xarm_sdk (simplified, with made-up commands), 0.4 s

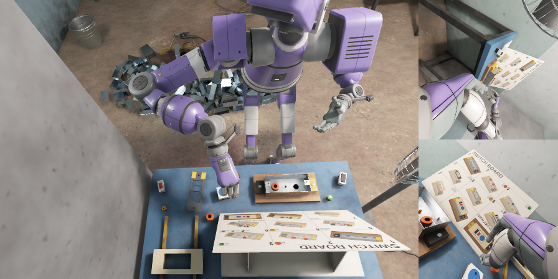R 489 -206 947, 27 -1 -96, 91 32 26, 16, tips 15 24 124, 15 69 126, 6 42 72, -10 40 66. L 214 158 952, 34 -63 70, -69 34 64, 96, tips 15 12 123, 21 -106 124, 4 -106 125, -13 -107 122. Base. Camera 758 -184 1732, -51 -10 -86, -1 99 -12
right.set_servo_cartesian([488.6, -206.4, 947.1, 165.1, 5.4, 108.2])
right.set_gripper_position(146)
right.move_thumb(15.1, 24.2, 124.0)
right.move_index(15.2, 69.0, 125.7)
right.move_middle(6.3, 42.3, 72.3)
right.move_ring(-9.9, 40.3, 65.9)
left.set_servo_cartesian([214.1, 157.9, 952.0, 42.5, -18.4, 47.8])
left.set_gripper_position(850)
left.move_thumb(15.0, 12.0, 123.1)
left.move_index(21.1, -105.7, 124.2)
left.move_middle(4.0, -106.2, 125.3)
left.move_ring(-12.5, -106.9, 121.6)
base.move(0.0, 0.0, 0.0)

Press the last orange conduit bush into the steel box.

right.set_servo_cartesian([527.4, -264.4, 937.5, 172.8, -2.5, 86.8])
right.move_thumb(14.9, 24.1, 124.0)
right.move_index(15.2, 68.5, 125.6)
right.move_middle(6.3, 43.6, 74.6)
right.move_ring(-9.8, 40.3, 66.1)
left.set_servo_cartesian([214.5, 157.7, 951.6, 42.5, -18.4, 47.8])
left.move_index(21.1, -105.6, 124.2)
left.move_middle(3.9, -106.2, 125.3)
base.move(0.2, 0.1, 0.0)
